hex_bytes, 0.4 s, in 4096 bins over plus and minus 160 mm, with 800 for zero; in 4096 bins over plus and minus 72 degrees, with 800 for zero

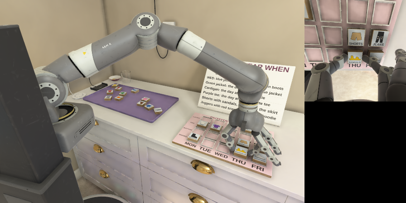R 329 492 545, 5 100 -4, 84 -6 -53, 41, tips 0 -34 176, 30 116 164, 0 30 178, -30 114 166. Base. Camera 533, -2 45 89, 100 4 0

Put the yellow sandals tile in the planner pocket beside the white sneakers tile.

80280280F800800800BFB8008008008008008008008238098007D3832800800800
